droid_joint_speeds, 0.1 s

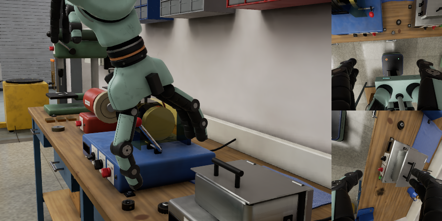R joints -3 11 0 111 -40 43 -5, 605 -268 247, 40 5 -92, 89 21 40, 128, tips 0 -76 176, 15 74 178, -15 74 178. L joints -32 20 -4 72 -57 119 78, 521 108 454, 0 0 -100, 0 -100 0, 152, tips 0 92 177, 15 -91 178, -15 -91 178. Torso joints 524. Camera 325 -810 433, 45 88 -18, 89 -45 1

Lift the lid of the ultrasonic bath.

[-0.33, 0.20, -0.25, 0.08, -0.46, -0.27, 1.30, 0.16, 0.000, 0.000, 0.000, 0.000, 0.000, 0.000, 0.000, 0.000, 0.000, 0.00, 0.00, 0.00, 0.00, 0.00, 0.00, 0.00, 0.00, 0.000, 0.000, 0.000, 0.000, 0.000, 0.000, 0.000, 0.000, 0.000, 0.000]
